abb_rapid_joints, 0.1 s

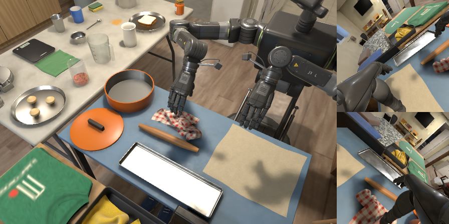R joints 97 62 -69 108 70 -79 40, 546 -286 944, 0 0 -100, 100 8 0, 96, tips 15 -12 123, 21 106 124, 4 106 125, -13 107 122, -28 104 102. L joints 113 13 -79 99 68 -98 83, 503 -37 994, 0 0 -100, -100 0 0, 96, tips 15 12 123, 21 -106 124, 4 -106 125, -13 -107 122, -28 -104 102. Torso joints 179. Base. Camera 1164 29 1691, -55 -35 -76, -54 84 0
T_ROB_R: MoveAbsJ [96.9,61.9,-69.5,108.2,70.3,-79.5,40.5], vmax, fine, tool0;
T_ROB_R: g_MoveTo 96.0;
T_ROB_R: Set_thumb [14.9,-12.0,123.1];
T_ROB_R: Set_index [21.1,105.6,124.2];
T_ROB_R: Set_middle [4.0,106.3,125.3];
T_ROB_R: Set_ring [-12.5,106.7,121.6];
T_ROB_R: Set_little [-28.2,104.4,102.2];
T_ROB_L: MoveAbsJ [112.9,12.5,-79.2,99.0,67.7,-98.4,82.6], vmax, fine, tool0;
T_ROB_L: g_MoveTo 96.0;
T_ROB_L: Set_thumb [15.1,12.0,123.1];
T_ROB_L: Set_index [21.1,-105.7,124.2];
T_ROB_L: Set_middle [4.0,-106.2,125.3];
T_ROB_L: Set_ring [-12.5,-106.9,121.6];
T_ROB_L: Set_little [-28.1,-104.4,102.2];
Set_torso [179.0];
Set_base [0.0,0.0,0.0];

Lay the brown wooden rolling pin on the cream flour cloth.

T_ROB_R: MoveAbsJ [96.5,61.8,-69.6,107.8,70.0,-79.0,40.3], vmax, fine, tool0;
T_ROB_R: Set_thumb [14.9,-9.5,123.6];
T_ROB_R: Set_index [21.1,103.1,124.8];
T_ROB_R: Set_middle [3.9,103.8,125.3];
T_ROB_R: Set_ring [-12.6,104.2,121.6];
T_ROB_R: Set_little [-28.2,102.8,103.2];
T_ROB_L: MoveAbsJ [112.3,14.4,-79.2,101.0,67.6,-98.1,82.3], vmax, fine, tool0;
T_ROB_L: Set_thumb [15.1,9.5,123.6];
T_ROB_L: Set_index [21.1,-103.2,124.7];
T_ROB_L: Set_middle [4.0,-103.7,125.3];
T_ROB_L: Set_ring [-12.5,-104.4,121.6];
T_ROB_L: Set_little [-28.1,-102.9,103.2];
